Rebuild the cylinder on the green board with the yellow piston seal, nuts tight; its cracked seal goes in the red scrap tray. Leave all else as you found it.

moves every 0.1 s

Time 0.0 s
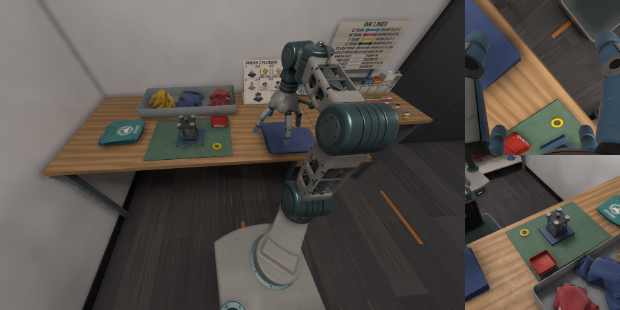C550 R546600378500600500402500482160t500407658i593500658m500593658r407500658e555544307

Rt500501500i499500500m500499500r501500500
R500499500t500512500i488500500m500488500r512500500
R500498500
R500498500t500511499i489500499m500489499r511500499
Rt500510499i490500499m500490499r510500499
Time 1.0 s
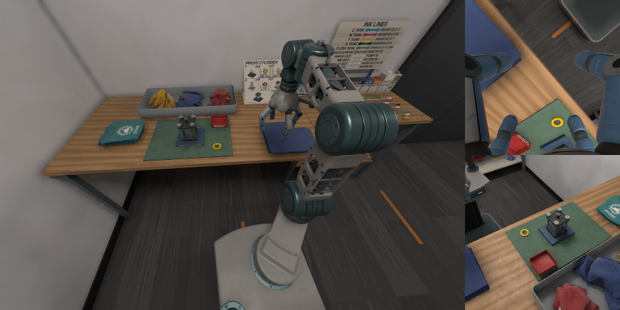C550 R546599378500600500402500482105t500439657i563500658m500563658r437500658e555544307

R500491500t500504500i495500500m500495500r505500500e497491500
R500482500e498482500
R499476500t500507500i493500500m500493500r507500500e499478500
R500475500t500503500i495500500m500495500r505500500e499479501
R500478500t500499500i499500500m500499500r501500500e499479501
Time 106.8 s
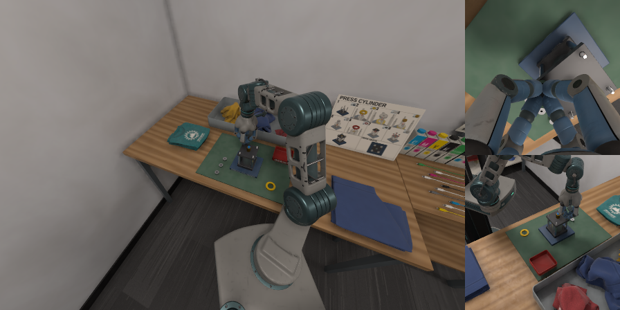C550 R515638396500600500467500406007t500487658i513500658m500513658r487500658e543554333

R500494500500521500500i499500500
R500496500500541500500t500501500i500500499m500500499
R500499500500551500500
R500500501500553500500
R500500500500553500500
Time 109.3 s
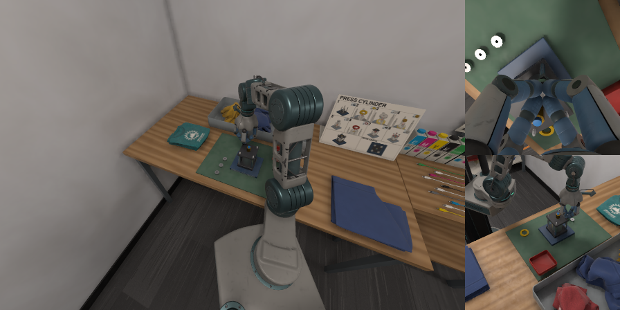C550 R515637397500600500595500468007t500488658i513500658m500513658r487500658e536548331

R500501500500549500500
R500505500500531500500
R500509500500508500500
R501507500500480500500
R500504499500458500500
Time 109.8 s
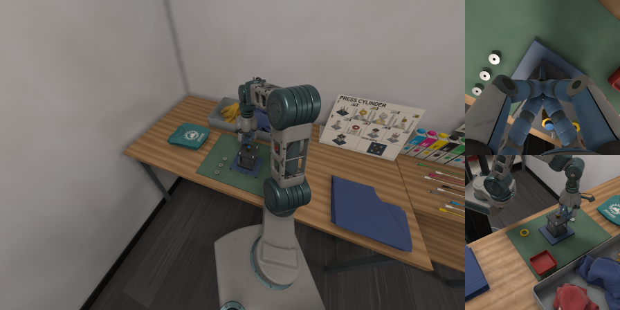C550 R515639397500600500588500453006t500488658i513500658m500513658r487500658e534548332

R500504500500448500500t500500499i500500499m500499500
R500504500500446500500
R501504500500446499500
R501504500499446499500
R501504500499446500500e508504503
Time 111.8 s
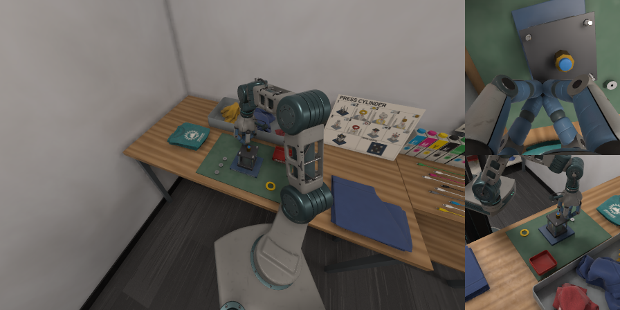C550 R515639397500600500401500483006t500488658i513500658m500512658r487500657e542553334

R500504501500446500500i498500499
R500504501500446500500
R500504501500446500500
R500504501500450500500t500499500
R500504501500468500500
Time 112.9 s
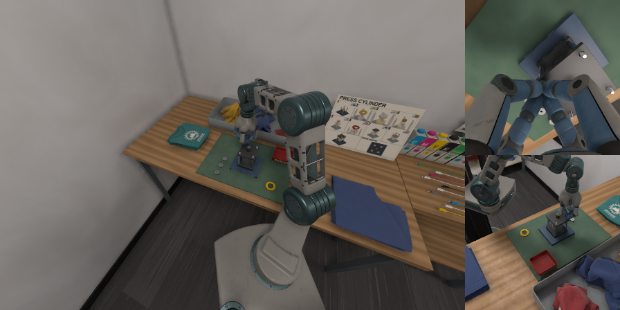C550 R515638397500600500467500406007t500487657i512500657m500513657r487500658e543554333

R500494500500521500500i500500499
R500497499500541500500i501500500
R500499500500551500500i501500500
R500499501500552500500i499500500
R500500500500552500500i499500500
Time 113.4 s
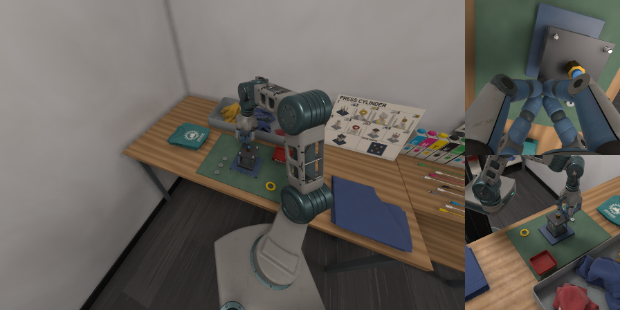C550 R515637397500600500414500448007t500487658i513500657m500513657r487500658e542552333

R500500500500553500500
R499500500500553500500e500500500
R500500500500553500500
R501500500500553500500
R500500500500553500500
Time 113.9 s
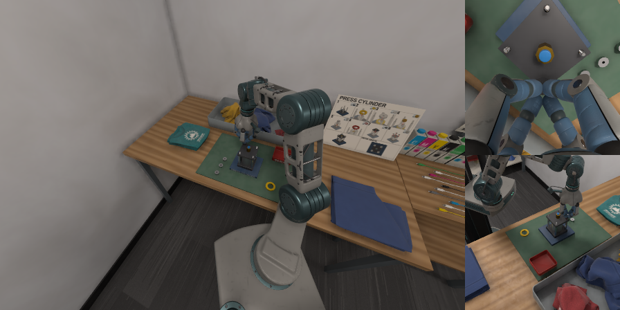C550 R515637397500600500409500542007t500487658i513500658m500513657r487500658e542552333

R499501500500553500500
R500500500500553500500
R500500500500552500500
R500500500500552500500
R500500500500553501500
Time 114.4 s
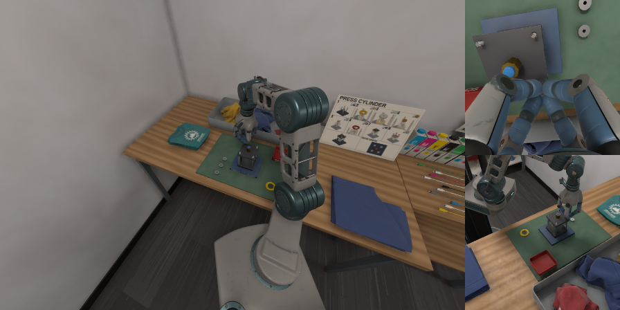C550 R515637397501600500484500599007t500487658i513500658m500513657r487500658e540550332

R500500500500553501500
R500500500500553500500e499500499
R500500500500553500500
R501500500500552500500
R500500500500552500500
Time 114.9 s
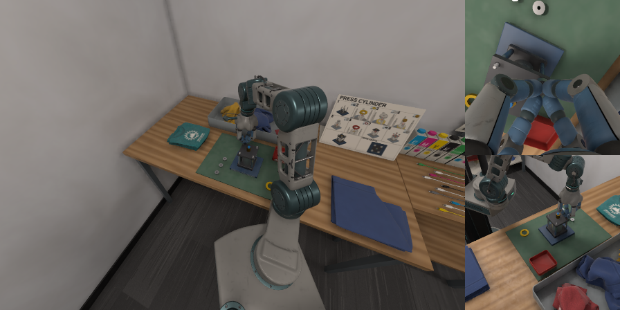C550 R515637397500600500573500568007t500487658i513500658m500513657r487500658e538549332

R500500500500553500500
R500500500500553500500
R500500500500553500500
R500500500500553500500
R500500499500553500500e497499499
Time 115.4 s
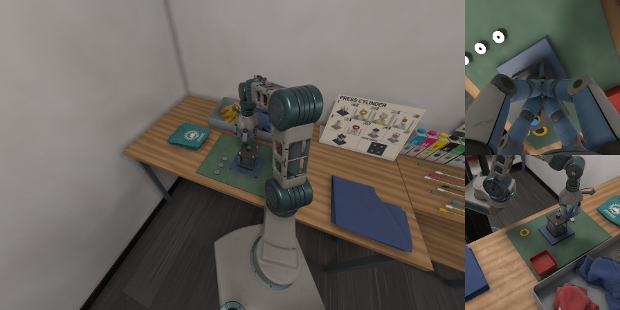C550 R515637397500600500597500477007t500487658i513500658m500513657r487500658e535548331

R500500500500549500500
R500505500500531499500
R499509500500508499500
R500508500500480500500
R501504500500458500500
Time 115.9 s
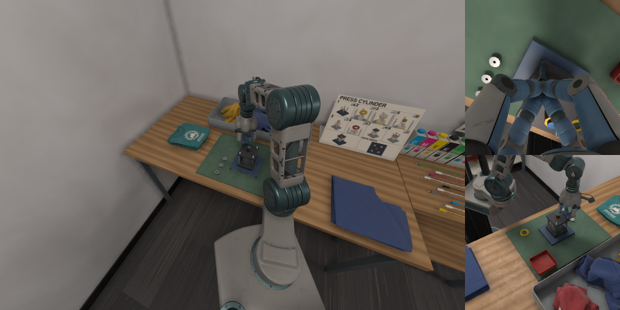C550 R515639397500600500584500445007t500487658i513500658m500513657r487500657e534548332

R501504500500448500500t500501500
R501504500500446500500m500499500
R501504501500446500500
R501504501499446500500
R501504501499446500500
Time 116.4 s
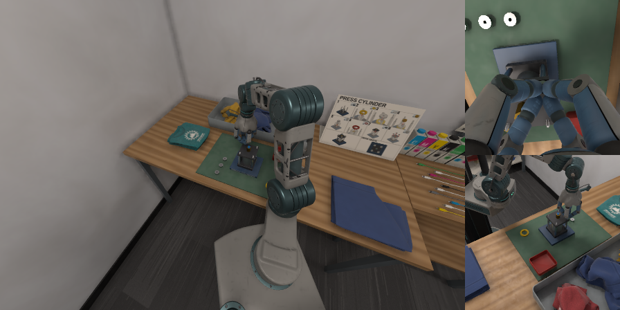C550 R515638397500600500593500537007t500487658i513500657m500513658r487500657e536549333

R501504501500446500500e508503502
R501504501500446500500
R501504501500446500500m500499500
R501504501500446500500
R501504501500446500500t500501499
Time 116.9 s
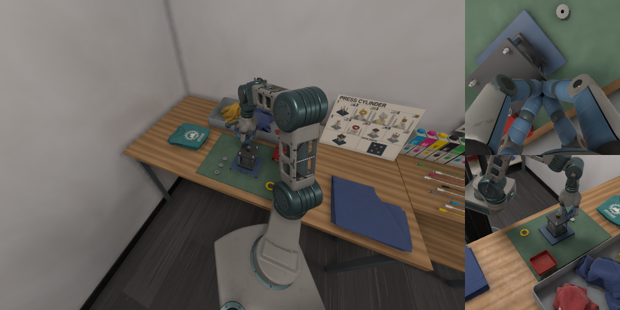C550 R515639397500600500521500598007t500487658i513500657m500513658r487500657e539550333

R500504501500446500500m500499500
R500504501499446500500i499500500
R500504501499446499500
R500504500500446499500
R500504500500446500500
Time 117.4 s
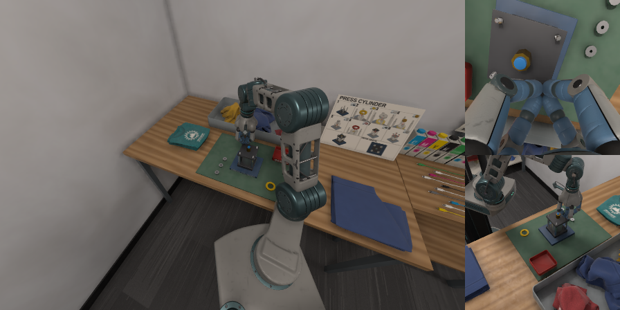C550 R515639397500600500431500572006t500487657i513500657m500512657r487500657e541551333

R500504500500446500500
R500504500500446499500
R500504500500446499500t500501500e504506502
R500504500499446500500
R501504500500446500500i499500500m500501500
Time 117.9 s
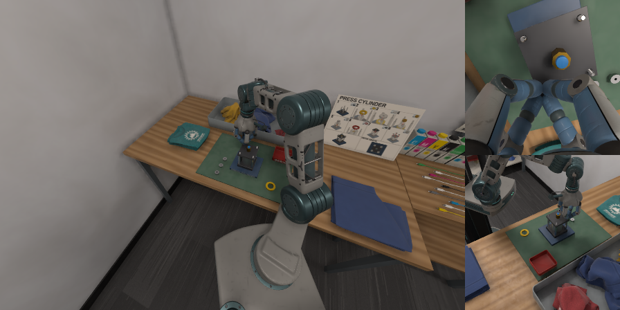C550 R514639397500600500401500483005t500487657i513500657m500512657r487500657e542553334

R500504501500446500500
R500504501500446500500
R500504501500446500500
R500503501500450500500
R500498501500468500500
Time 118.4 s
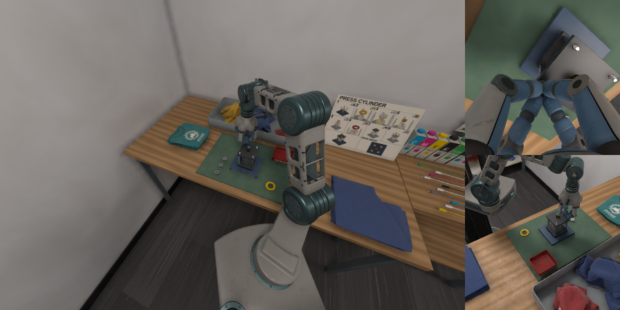C550 R515638397500600500457500410006t500488657i512500657m500513657r487500657e543554334

R500492501500487500500
R500492500
R500496499t500500501i500500499
R500499500t500499500
Rt500500499
Rt500500499
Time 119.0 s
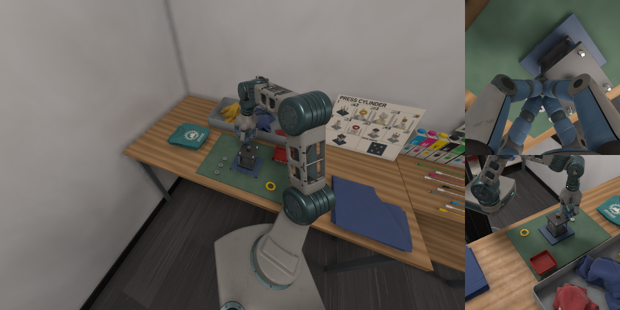C550 R515636397500600500468500405007t500487658i513500657m500513657r487500658e543553333

R500500500501512500500t500489500i511500500m500511500r489500500
R500500500500532500500t500488500i512500500m500512500r488500500
R500500500500547500500
R500500500500552500500t500496500
R500500500500553500500
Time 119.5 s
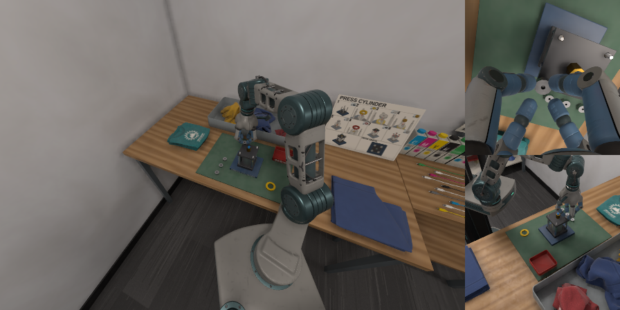C550 R515636397500600500420500440030t500475657i524500657m500524658r476500658e543552332

R500500500500553500500
R500500500500553500500e500501501
R500500500500553500500
R501500500500553500500
R499500500500552500500
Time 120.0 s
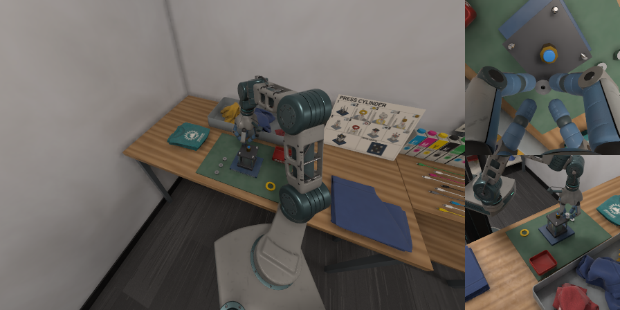C550 R515636397500600500406500533031t500475657i525500657m500525658r475500658e542552332

R500501500500552500500
R500500500500553501500
R500500500500553501500
R500500500500553500500
R500500500500553500500
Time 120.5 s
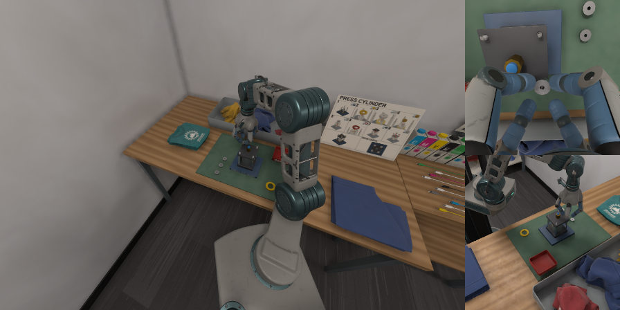C550 R515636397500600500475500597031t500475657i525500657m500525658r475500658e540550332

R500500500500552500500
R500500500500552500500
R500500500500553500500
R500500500500553500500e499499500
R500500500500553500500
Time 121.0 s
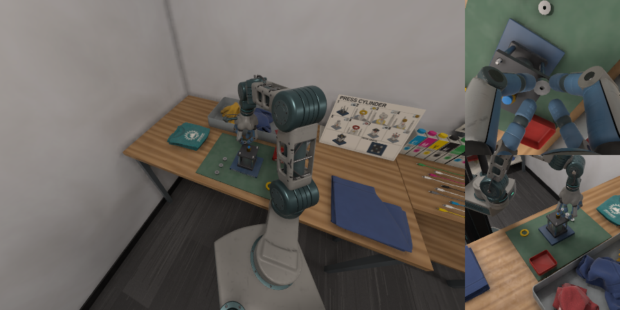C550 R515636397501600500566500575031t500475657i525500657m500525658r475500658e538549332

R501500500500552500500
R500500500500552500500
R500500500501553500500
R500500500501553500500
R500500500500553500500
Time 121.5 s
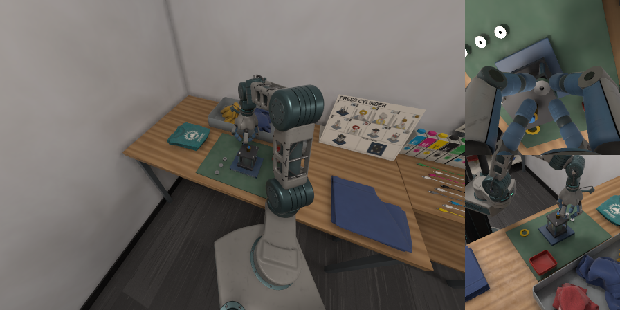C550 R515636397500600500599500487031t500475657i525500657m500525658r475500658e535548331

R500500500500553500500
R500502500500541500500
R500507499500520500500e501502501
R500511499
R501511500
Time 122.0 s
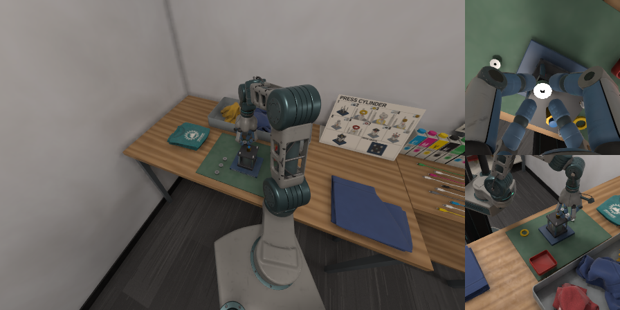C550 R515639397500600500576500435031t500475657i525500657m500525658r475500658e534548332

R500508500
hold
R500501500
hold
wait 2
Rt500505500i496500500m500495500r506500500
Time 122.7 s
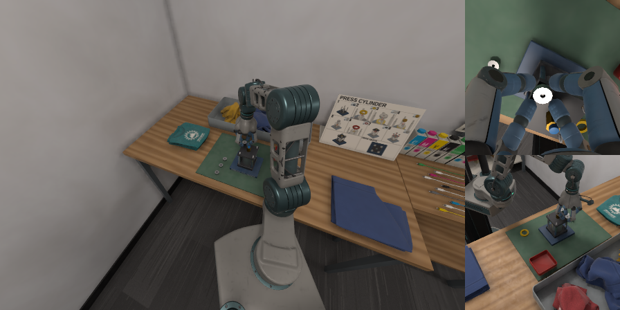C550 R515641397500600500577500436031t500475657i525500657m500525658r475500658e534549332

hold
Rt500505500i496500500m500495500r506500500
Rt500505500i496500500m500495500
Rt500499500i496500500m500500499r501500499
Rt500503498i496500498m500494497r507500497
Rt500507496i490500495m500487494r514500494
Rt500509496i488500494m500486494r515500493
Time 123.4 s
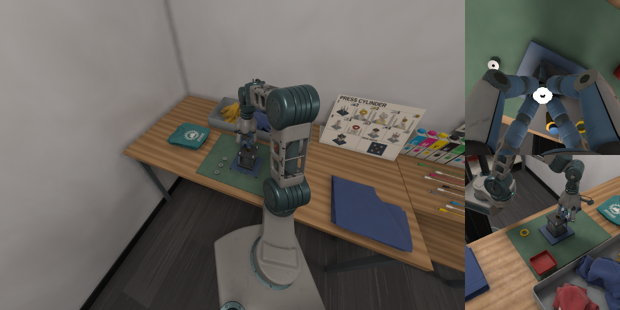C550 R515641396500600500577500436021t500480657i520500657m500520657r480500658e534549332

R500500500500497500500
R500500501500479500500m500487494
R500500501500459500500
R501500500500449500500i488500494m500486493r515500493
R501500500500448500500t500509496i486500493m500484492r517500492
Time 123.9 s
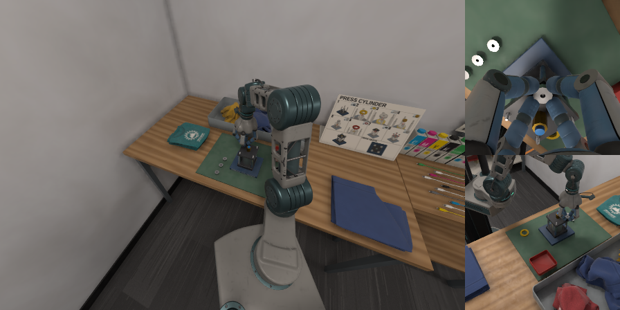C550 R515641397500600500598500480020t500481657i520500657m500520657r481500658e535549333

R500500501500448500500t500510495i484500492m500483491r518500490
R500500501500448500500t500511495i483500491m500482491r519500490
R501500501500448501500
R501500501500448501500
R501500501500447500500
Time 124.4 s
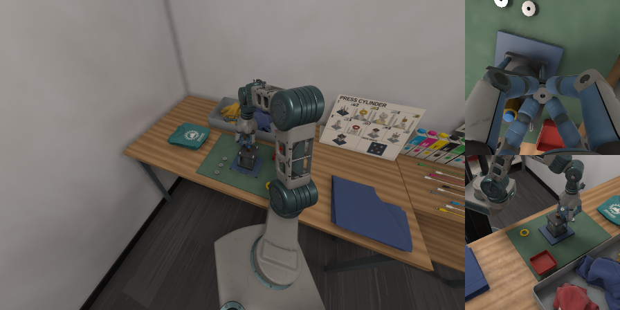C550 R515641397500600500572500569019t500481657i519500657m500519657r481500658e537550333

R500500501500447500500
R500500501500448500500
R500500501500448500500e507503501
R500500501500448500500
R500500501500448500500
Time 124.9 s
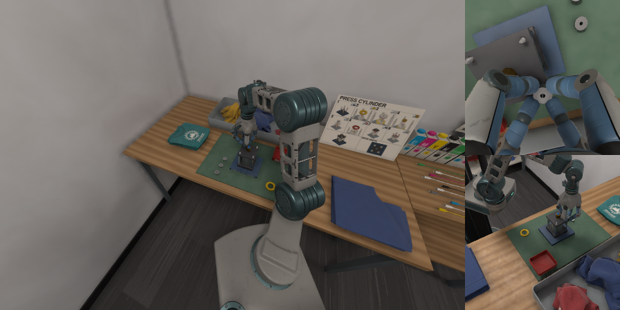C550 R515641397500600500484500599019t500481657i520500657m500519657r481500658e540551334

R499500501500448500500
R500500500500448500500
R500500500500447500500
R500500500500448500500
R500500500500448500500
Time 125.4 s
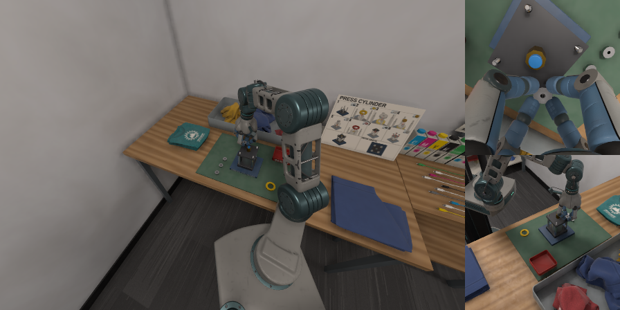C550 R515641397500600500410500543019t500481657i520500657m500519657r481500658e541552334

R500500500500448500500
R500500500500448500500
R500500500500447500500
R500500500500447500500
R500500500500448500500
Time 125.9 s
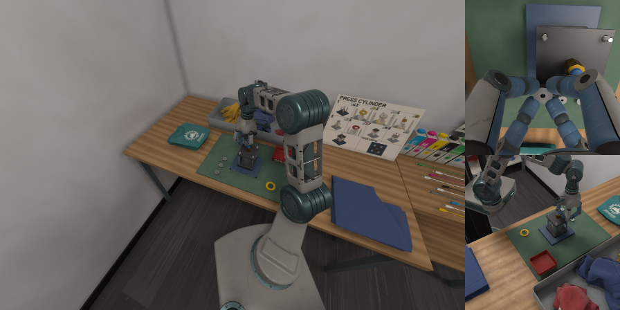C550 R515641397500600500414500450019t500481657i519500657m500519657r481500658e542553334

R499500500500448500500
R500500500500452500500e503504500
R500498500500469500500
R500497500
hold
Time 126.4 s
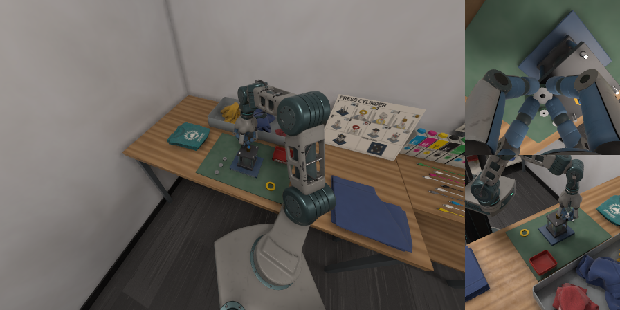C550 R515640397500600500463500407019t500481657i519500657m500519657r481500658e543554334

R500499500t500507497i489500495m500488495r513500494
hold
Ri489500494m500488494
hold
R500498500500504500500
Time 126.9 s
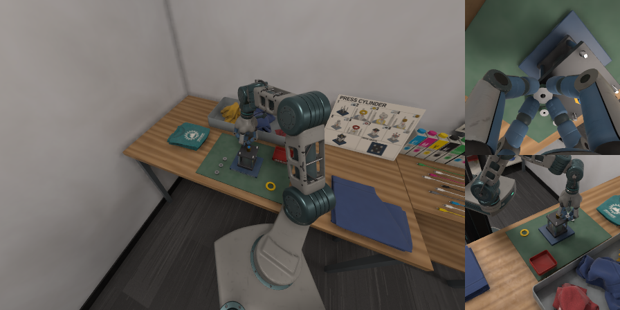C550 R515640397500600500462500407020t500481657i520500657m500520657r481500658e543554334

R500493500500512500500
R500488500500518500500
R500484500500520500500i487500494m500486494r514500493
R497479496500520500500t500509496i486500493m500485493r516500492
R491472488500520500500t500510495i484500492m500483491r518500490
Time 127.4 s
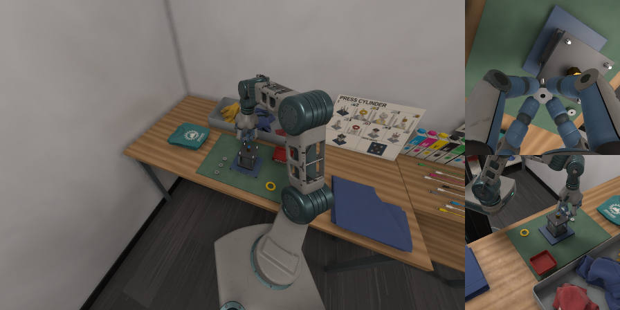C550 R515634396500600500439500421019t500481657i520500656m500520657r481500658e543552332

R482476476500520499500i483500492m500482491r519500490
R473490463500520499500
R468502456500520500500t500510495
R467506454499520500500
R469513457499519500500
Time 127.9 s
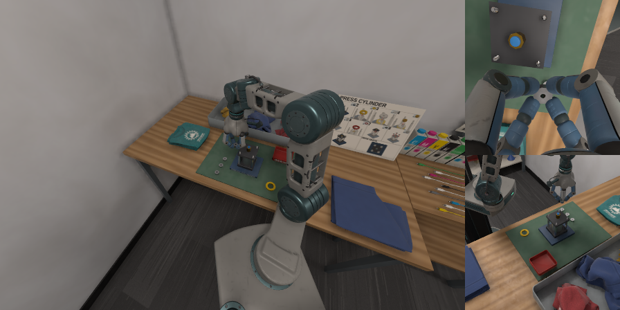C550 R503628380500600501414501449019t500481657i520500657m500519657r482500657e542547320

R472526463499519500500
R478539471499520501500
R486549480499520501500
R491554486500518501500e485509512
R493555491500514500500
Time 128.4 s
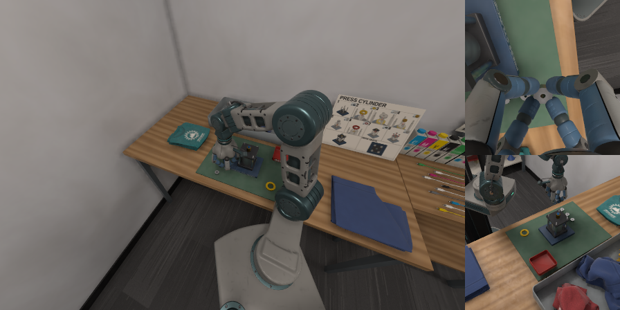C550 R490650363501600500401501485019t500482657i519500657m500519657r482500657e536548320

R497551494500509500500
R498543498500504501500
R500531499
R501519500
R500512500
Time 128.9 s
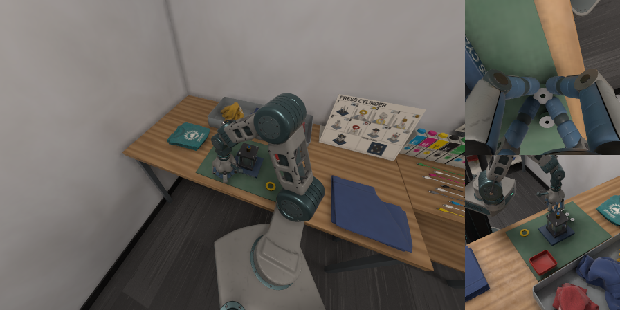C550 R489670361500600500400500494019t500482657i520500657m500519657r482500657e527553327

R500508501t500508496i486500492m500485492r515500492
R501506501t500506497i488500494m500488494r513500494
hold
R500500500
Rt500508497i486500494m500486494r515500493
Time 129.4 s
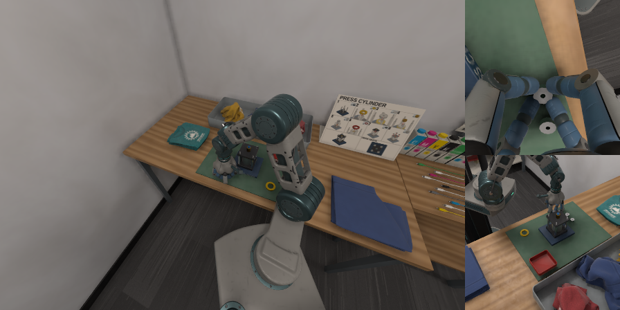C550 R489672362500600500400500494019t500481657i520500656m500519657r481500658e526554328

Rt500507497i488500494m500488494r513500493
Rt500505498i491500496m500491496r510500495
Rt500502500i497500499m500497499r503500499
Rt500499500i501500500m500501500r499500500
Rt500497500i503500500m500503500r497500500
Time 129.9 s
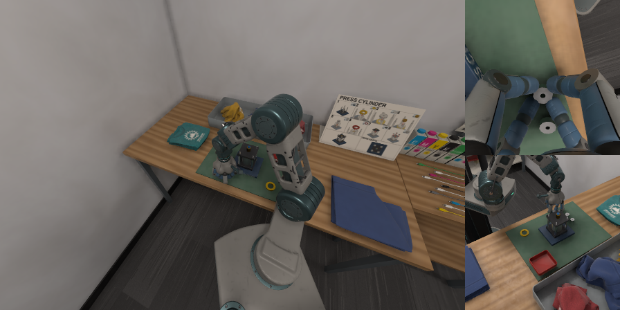C550 R489672361500600500400500493021t500480657i521500657m500521658r480500658e526554328

Rt500496500i504500500m500504500r496500500
Rt500496500
Rm500503500r495500500
hold
hold
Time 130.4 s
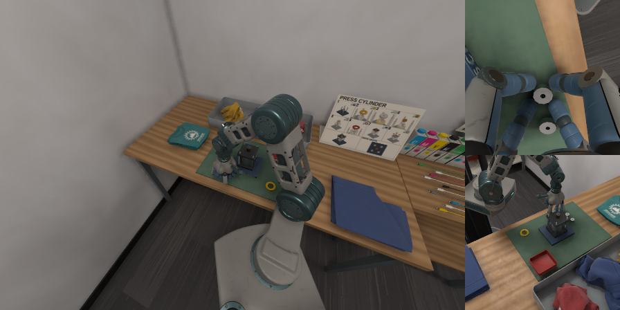C550 R489672361500600500400500493030t500475657i525500657m500525658r475500658e526554328

Rt500499500i501500500m500501500r499500500
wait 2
R500496500
R500490500
R500481500
R501472500
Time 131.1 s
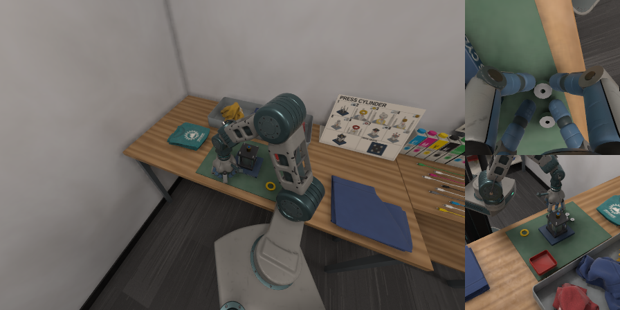C550 R489668361500600500400500493032t500475657i525500657m500526658r474500658e528552327

R502461501500502500500
R504452503500504500500
R507447506500507500500
R511446509499510499500
R516448513499511499500
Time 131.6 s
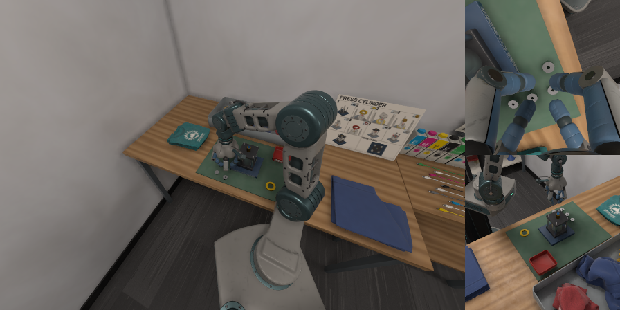C550 R492643364500600500400500504032t500474657i526500657m500526658r474500658e539546318

R521452517500511499500
R530465524500512500500
R538478530499512500500
R542486533499512499500
R539488531500512499500
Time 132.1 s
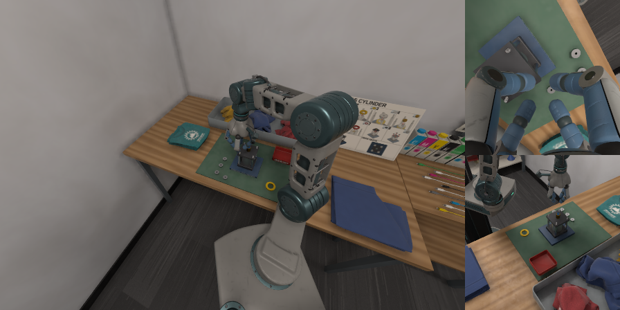C550 R509626377500600500403500525032t500474657i526500657m500526658r474500658e546545317

R532491525501512500500
R523494518500511500500
R512496510
R504499503500502499500e503502502
hold
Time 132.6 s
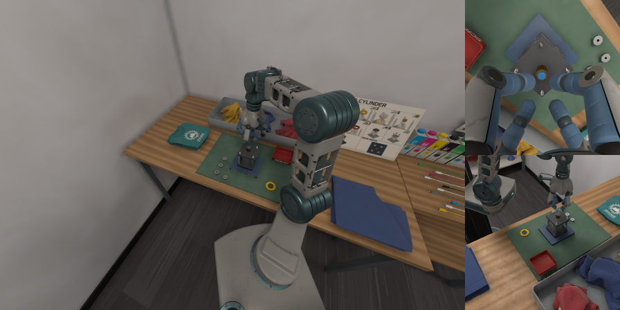C550 R520623385500600499408500538032t500474657i526500657m500526658r474500658e548546320

hold
hold
hold
hold
R499500500
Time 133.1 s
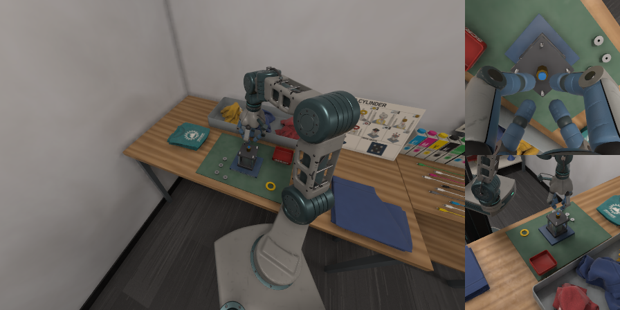C550 R519623385500600500408500538032t500474657i526500657m500526658r474500658e548547320

hold
hold
hold
R500513500
R501526500
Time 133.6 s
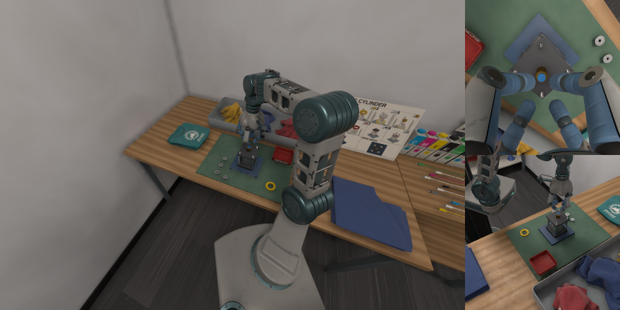C550 R519627385500600500408501538032t500474657i526500657m500526658r474500658e548547321

R501533500
R501531500
R501524499
R500515500
R500510500
